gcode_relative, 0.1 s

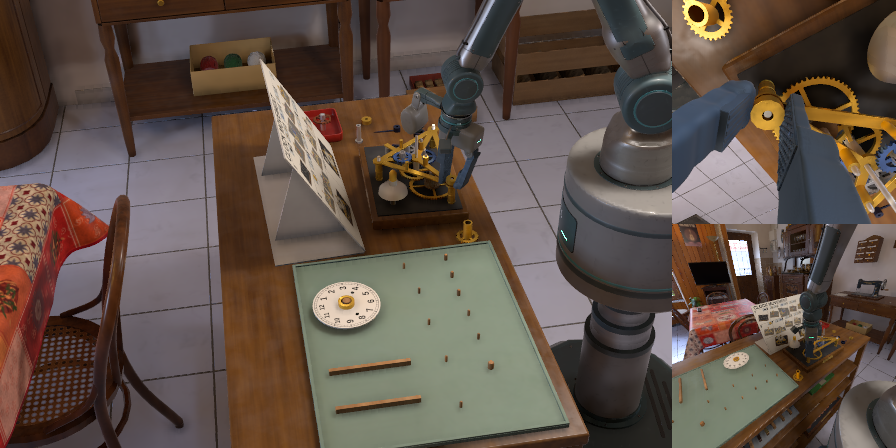R 422 -31 97, 9 -6 -99, 81 -58 11, 24. Base. Camera 554 1607 1242, 5 -79 -61, -100 -3 -5

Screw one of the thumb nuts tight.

G91 G1 X-0.2 Y-0.4 Z0.1 A0.2 B0.1 C-3.4 S0.0
